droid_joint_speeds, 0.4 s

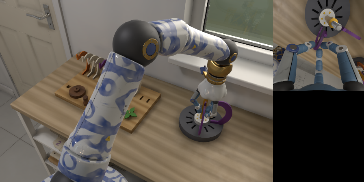R joints 2 37 -21 86 17 62 52, 553 -137 155, -2 4 -100, 18 -98 -5, 14, tips 0 -18 146, 12 8 145, -10 8 145. Torso joints 572. Base. Camera -81 -254 816, 62 39 -68, 52 -85 -2

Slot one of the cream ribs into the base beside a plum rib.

[-0.05, -0.10, 0.02, -0.07, -0.10, 0.14, -0.10, 0.83, 0.000, 0.003, 0.001, 0.002, 0.000, 0.001, -0.006, 0.001, 0.000, 0.000, 0.000, 0.000, 0.000]
